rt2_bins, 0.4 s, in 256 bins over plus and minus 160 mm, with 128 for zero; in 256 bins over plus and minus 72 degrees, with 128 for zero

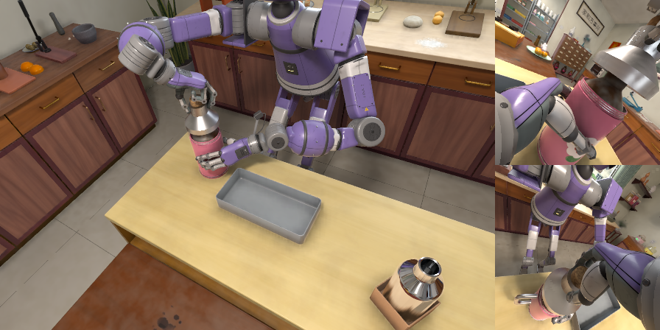R 487 -82 268, 0 0 -100, -79 62 0, 43, tips 15 17 124, 24 76 125, 6 75 125, -10 42 56. L 492 -72 96, 1 -94 -34, -100 2 -8, 96, tips 16 14 122, 21 -104 125, 5 -100 126, -12 -100 122. Base. Camera 1003 462 786, -54 -41 -73, -52 85 -10

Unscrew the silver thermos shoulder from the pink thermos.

0 150 111 152 128 128 101 178 128 128 128 128 128 128 128 128 128 128 128 128 126 142 133 133 127 129 0 127 138 122 128 111 118 128 114 122 128 116 123 128 128 128
